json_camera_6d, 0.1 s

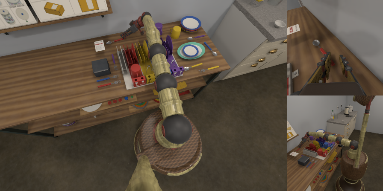R -185 -571 1108, -75 13 65, 23 -86 45, 28. Base. Camera 827, 0 -40 -92
{"arm": {"position": [-0.185, -0.571, 1.108], "rotation": [-0.619, -0.486, -0.617, 0.234, -0.864, 0.446], "gripper": 0.028}, "base": [0.000, 0.000, 0.000]}

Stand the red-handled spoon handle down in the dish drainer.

{"arm": {"position": [-0.151, -0.563, 1.108], "rotation": [-0.707, -0.470, -0.528, 0.241, -0.862, 0.446], "gripper": 0.028}, "base": [0.000, 0.000, 0.000]}
